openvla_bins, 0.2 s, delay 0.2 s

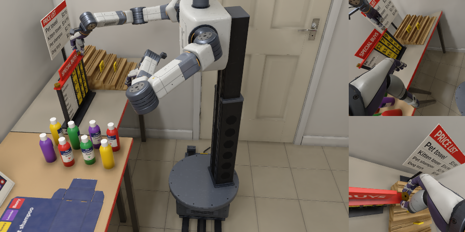R -530 -356 1792, 2 79 61, -84 -31 44, 20, tips 15 27 125, 24 63 126, 7 61 126, -10 40 59, -20 38 54. L -168 -145 1598, 2 79 61, 74 40 -54, 96, tips 15 12 123, 21 -106 124, 4 -106 125, -13 -107 122, -28 -104 102. Base. Camera 1855, -2 -79 -61

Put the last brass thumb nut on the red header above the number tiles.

130 129 127 128 128 128 79 128 124 128 128 132 128 128 132 128 128 128 128 127 128 127 128 128 128 128 128 128 255 128 128 128 128 128 128 128 128 128 128 128 128 128 128 128 128 128 128
